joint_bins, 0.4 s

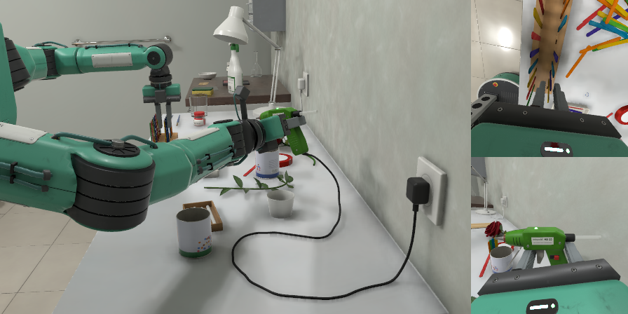R joints 75 4 -91 75 157 25 79, 735 241 181, 68 73 -3, 69 -62 37, 55. L joints 109 103 -108 113 84 -92 -76, 378 605 106, 0 3 -100, 100 5 0, 17. Torso joints 525. Base. Camera 636 -801 438, -3 95 -30, 100 2 -4

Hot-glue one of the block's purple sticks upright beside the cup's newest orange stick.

128 128 128 128 128 128 128 128 128 128 128 128 127 128 129 10 128 128 128 128
